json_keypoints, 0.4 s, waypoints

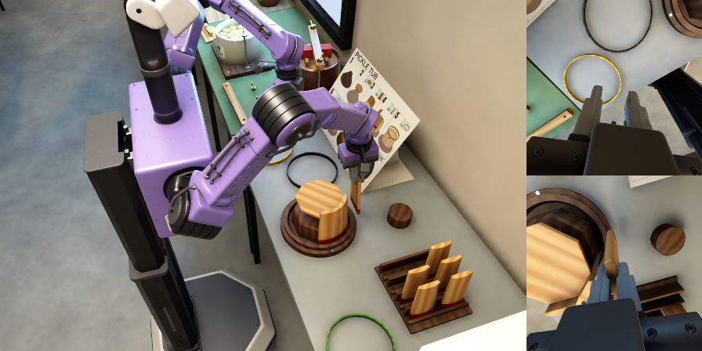R 510 -97 191, 9 0 -100, 100 -3 9, 12. L 392 178 251, 0 0 -100, -67 -74 0, 30. Base. Camera 101 -835 1084, 13 67 -73, 97 -24 -5
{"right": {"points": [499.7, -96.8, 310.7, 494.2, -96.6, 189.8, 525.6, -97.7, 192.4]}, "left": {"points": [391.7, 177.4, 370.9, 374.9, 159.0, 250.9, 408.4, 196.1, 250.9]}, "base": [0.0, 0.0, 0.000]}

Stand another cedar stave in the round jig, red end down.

{"right": {"points": [492.3, -87.8, 309.1, 492.5, -87.9, 188.7, 512.4, -87.0, 190.4]}, "left": {"points": [391.7, 177.1, 370.9, 375.0, 158.7, 250.9, 408.5, 195.8, 250.9]}}
